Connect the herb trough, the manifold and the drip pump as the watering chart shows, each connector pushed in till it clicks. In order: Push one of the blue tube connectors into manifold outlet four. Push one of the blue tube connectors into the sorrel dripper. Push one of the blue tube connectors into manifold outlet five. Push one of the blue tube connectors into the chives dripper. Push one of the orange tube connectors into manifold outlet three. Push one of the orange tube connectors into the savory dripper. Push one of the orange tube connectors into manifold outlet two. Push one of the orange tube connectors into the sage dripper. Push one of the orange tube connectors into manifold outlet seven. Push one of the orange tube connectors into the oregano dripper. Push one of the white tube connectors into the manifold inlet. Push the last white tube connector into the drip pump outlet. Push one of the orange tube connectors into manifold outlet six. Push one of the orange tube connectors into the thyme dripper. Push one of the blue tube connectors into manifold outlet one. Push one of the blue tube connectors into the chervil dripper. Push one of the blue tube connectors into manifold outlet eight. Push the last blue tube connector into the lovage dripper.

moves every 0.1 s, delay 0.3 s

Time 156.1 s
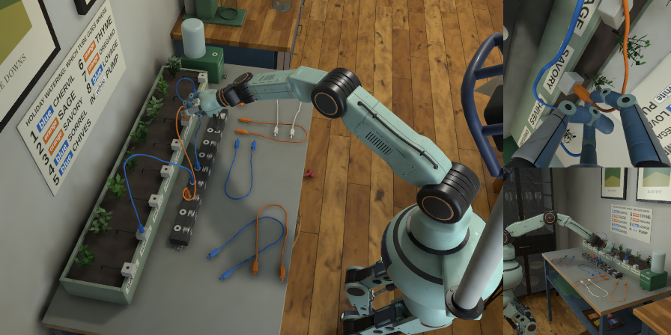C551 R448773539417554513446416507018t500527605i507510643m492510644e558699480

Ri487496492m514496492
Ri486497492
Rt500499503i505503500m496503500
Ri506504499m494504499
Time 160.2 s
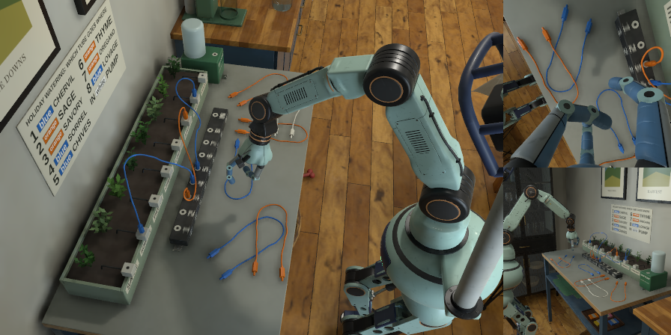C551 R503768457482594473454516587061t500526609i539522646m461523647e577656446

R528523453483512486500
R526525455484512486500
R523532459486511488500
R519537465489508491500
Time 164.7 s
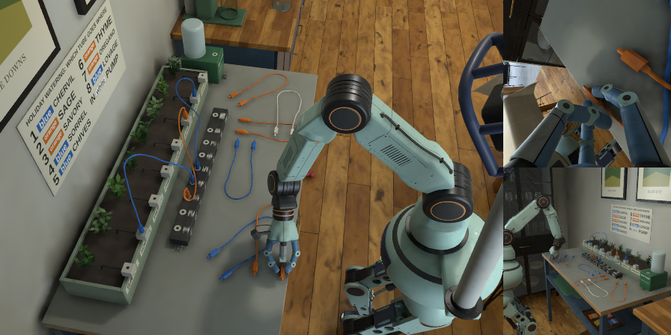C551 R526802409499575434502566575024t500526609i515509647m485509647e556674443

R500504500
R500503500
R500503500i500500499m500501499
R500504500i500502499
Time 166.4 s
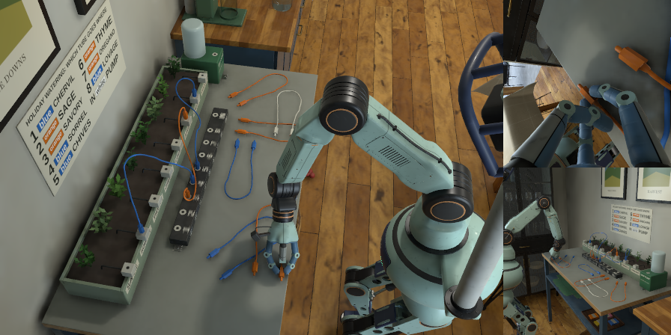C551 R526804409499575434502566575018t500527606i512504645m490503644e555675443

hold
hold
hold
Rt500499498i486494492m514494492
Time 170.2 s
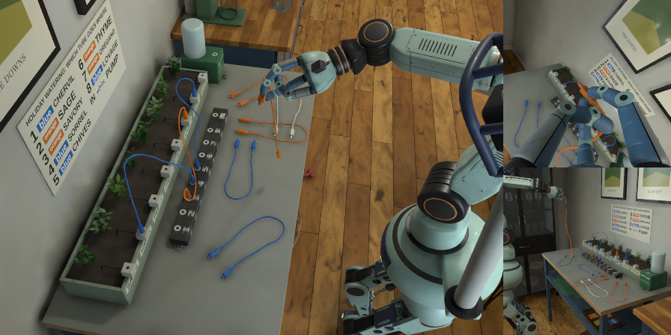C551 R511665440410536475466480592016t500527605i511503644m489501644e643642412

R473530444500480498500
R473530445500481498500
R474530446500483499500
R474531446500483500500
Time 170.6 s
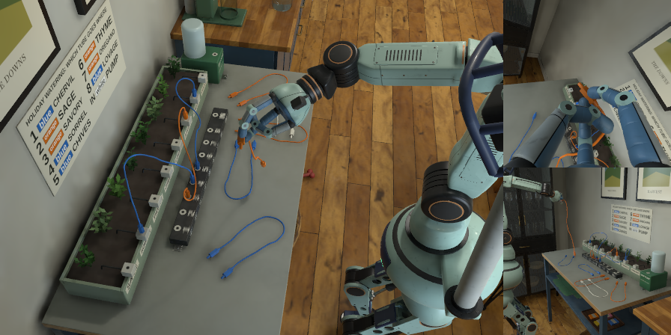C551 R499676416421538451441480578016t500527605i511503644m489501644e633640423

R472537454502484502500
R471545467505486505500
R475550494508491509500
R480553521511496512500
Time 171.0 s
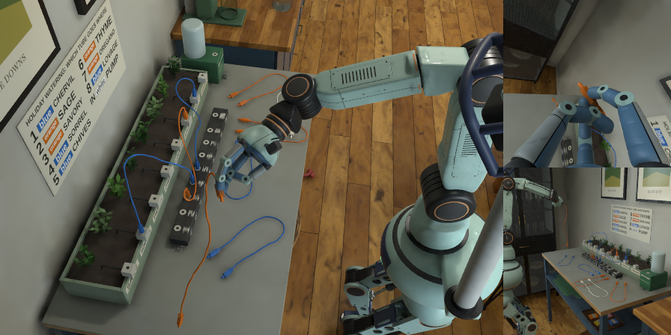C551 R488689393437539433423479561016t500527605i511503644m489501644e614641429

R485552538513499513500
R487550542513500512500
R486550543514500512500
R486549543515501513500
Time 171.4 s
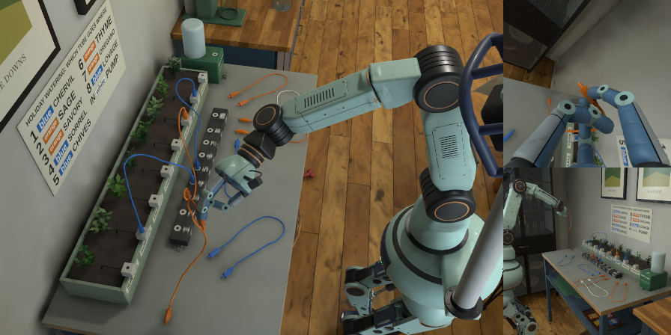C551 R478710394439540432421460547016t500527605i511503644m489501644e594645430

R486549543516501512500
R487548543517501512500
R486548544518500512500
R486548544519500512500
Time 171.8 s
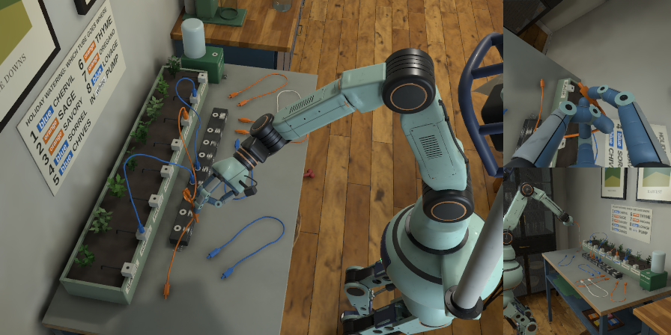C551 R471732413431541440431438537016t500527605i511503644m489501644e582651435

R486549543521500512500
R486549543522500511500
R486547542522500511500
R486548541522500510500
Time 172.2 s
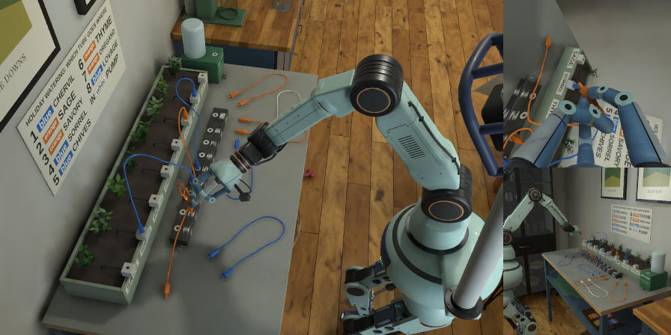C551 R465753433424543452444419517016t500527605i511503644m490501644e570661443

R485551537520500508500
R484552531517499507500
R486541518511500504500
R490527506
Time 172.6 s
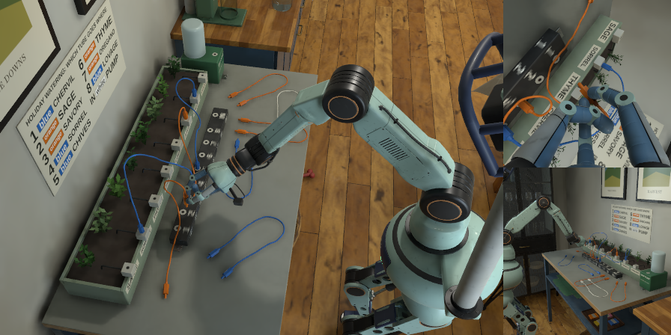C551 R458774451417544465457410488016t500527605i511503644m490501644e558674452

R496512500
hold
R500500500
hold
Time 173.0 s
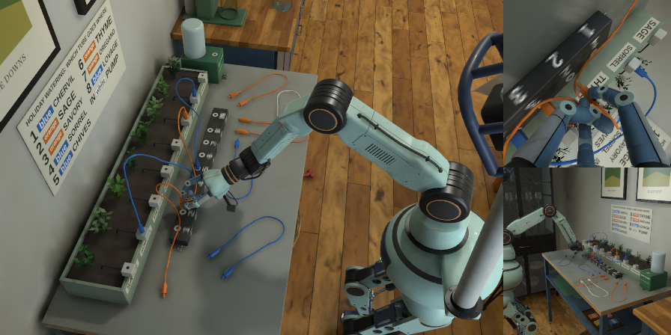C551 R453790458415544470462411476016t500527605i511503644m490501644e550689457

hold
hold
hold
hold
R499500499501500496500
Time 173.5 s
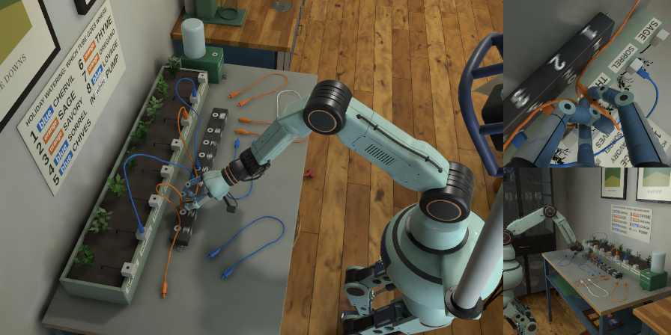C551 R453790458415544470462411476016t500527605i511503644m489501644e549690457

R499500499503500492500
R499500499504500490500
R499501500504500490500
R499501500502500493500
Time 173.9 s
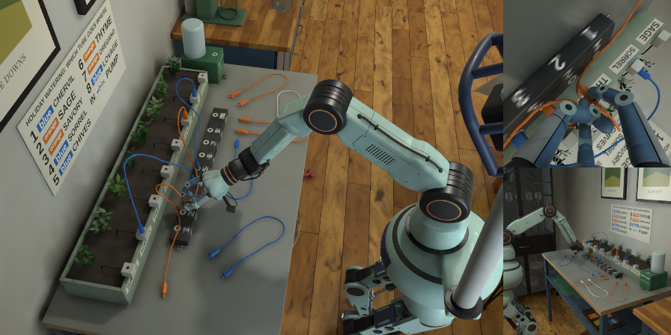C551 R453790458417548471458413475017t500527605i511503644m489501644e549689456

hold
hold
hold
hold
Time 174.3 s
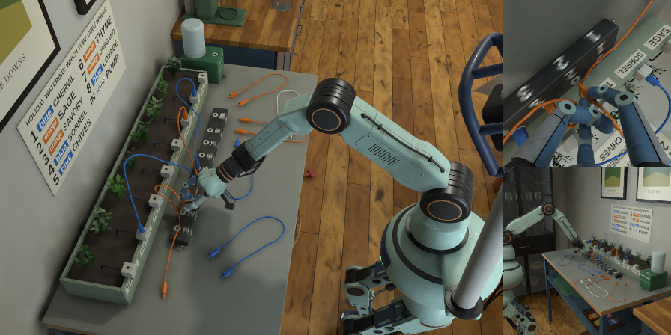C551 R453791458423558473449419472017t500527605i511503644m489501644e550686454

R500502500
R500505500501500501500
R500505500
R500504500
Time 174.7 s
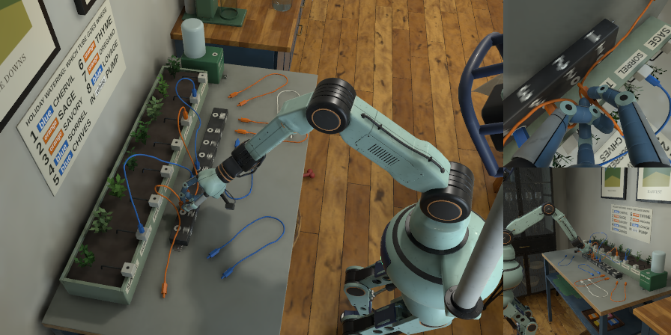C551 R453791458423558473448419472016t500527605i511503644m489501644e550686454

R500503500
R500504500
R500504500
R500505500
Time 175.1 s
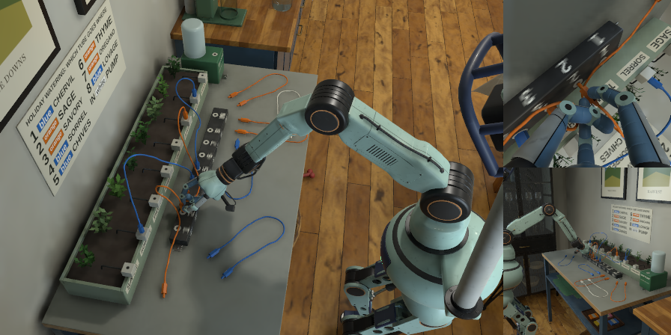C551 R453793458423558473449419471017t500527605i511503644m489501644e550687454

R501506500
R501507500
R500500500500500500500
R500499500
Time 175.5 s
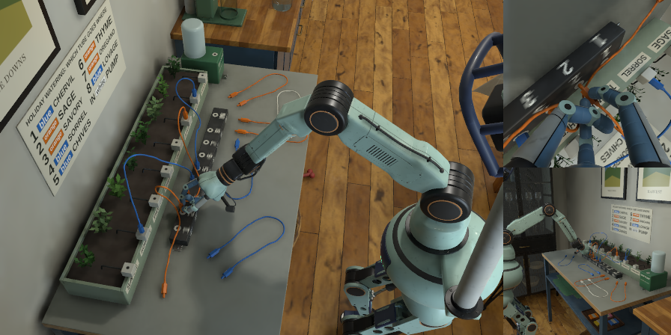C551 R453793458423557473450419471017t500527605i511505645m489503645e549688455

hold
R500501500
hold
hold
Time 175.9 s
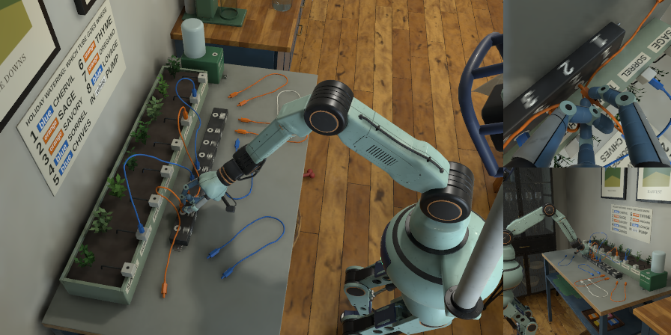C551 R453793458422557474450419471017t500527605i511504645m489503645e549688455

hold
hold
hold
hold
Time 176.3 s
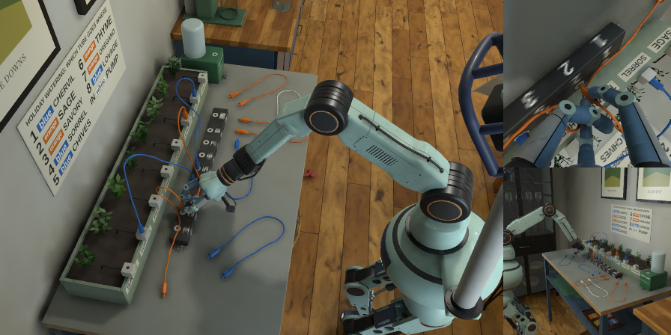C551 R453793458422557474450419471017t500527605i511504645m489503645e549688455

R501497500500500499500
R502494500
R501492500
R500492500
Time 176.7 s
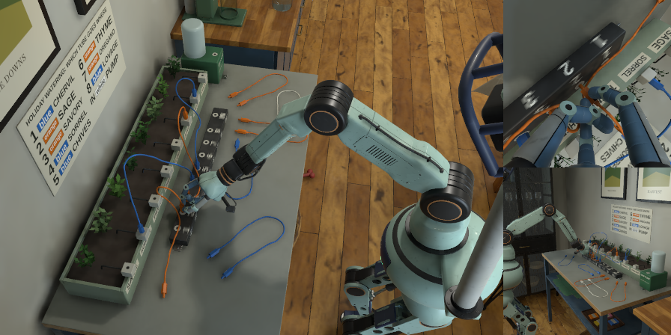C551 R453793458423557474450419471017t500527605i511504645m489503645e549688455

hold
hold
hold
R499501500499500501500
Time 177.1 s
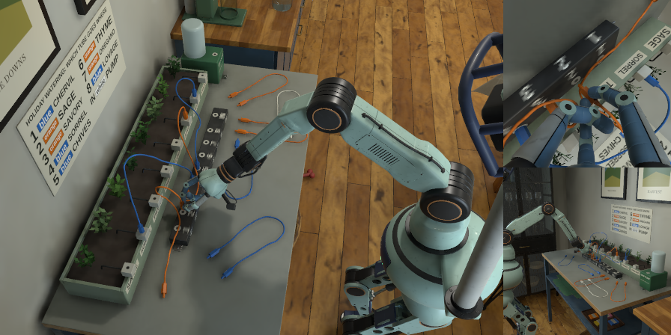C551 R454790458423558474449419471017t500527605i511504645m489503644e551686454

R500502500498500501500
R500504500497500501500
R500505500497500502500
R500505500
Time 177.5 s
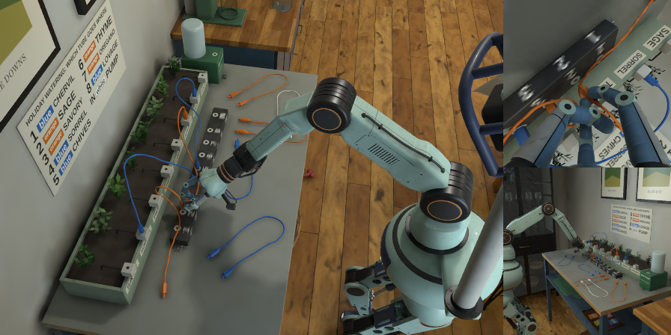C551 R453791458422557473450418472017t500527605i511504645m489503644e551686454

R500504501
R500504500499500500500
R500504500
R500504500
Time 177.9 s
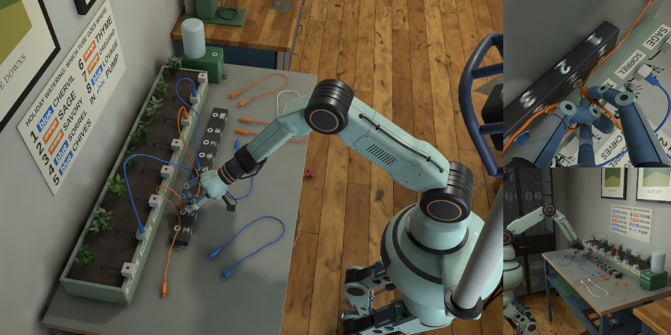C551 R453792458421555471451417474017t500527605i511504645m489503644e550688455

R500505501
R501506501
R499500500500500500500
hold
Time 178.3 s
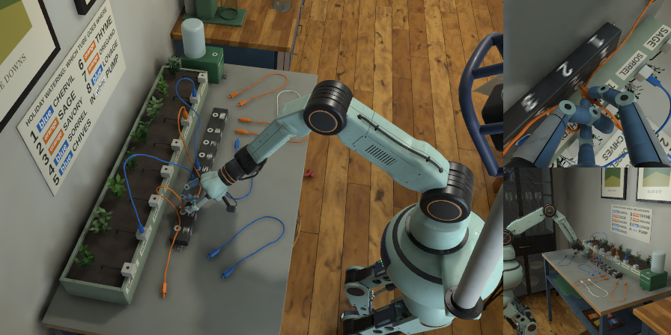C551 R453793458421554471451416475017t500527605i511504645m489503645e549689456

R499500500
hold
hold
hold
